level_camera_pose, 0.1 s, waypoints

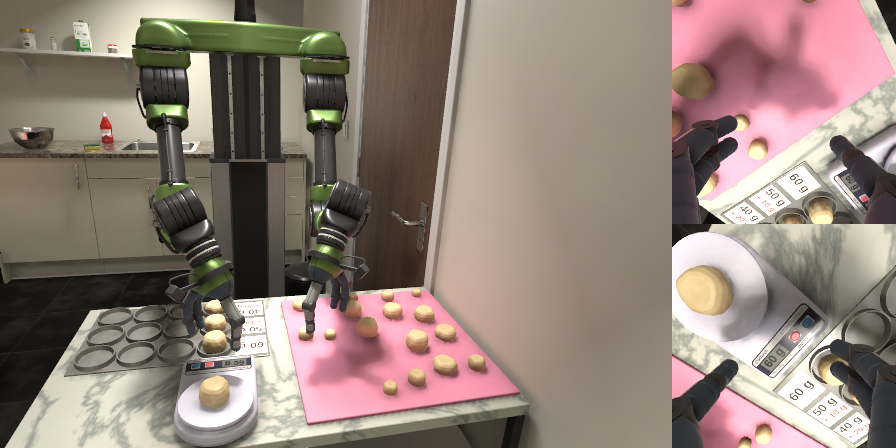R -210 456 685, 0 100 1, -84 0 54, 88, tips 0 -53 145, 12 51 147, -12 52 147. L -4 450 757, 0 100 0, -51 0 -86, 88, tips 0 53 145, 12 -52 146, -12 -52 147. Base. Camera 563, 1 32 95, 100 -4 0
R447614421500600501416500554088t500500500i500500500m500500500 L499613439500600500449500414088t500500500i500500500m500500500 B500500500

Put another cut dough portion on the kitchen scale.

R453614402500600500415500553088m500499500 L519616459500600500447500415087i500499500m500499500
